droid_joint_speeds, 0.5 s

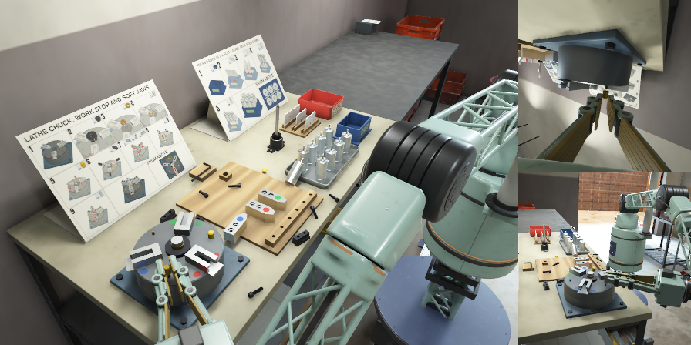R joints -79 77 53 -76 107 -48, 506 834 120, 85 -53 0, 53 85 0, 13. Torso joints 77. Base. Camera 94 1133 701, 45 -67 -58, -83 -56 1

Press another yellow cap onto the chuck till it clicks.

[0.00, 0.02, -0.01, 0.00, 0.00, 0.01, 1.00, 0.000, 0.000, 0.000, 0.000]
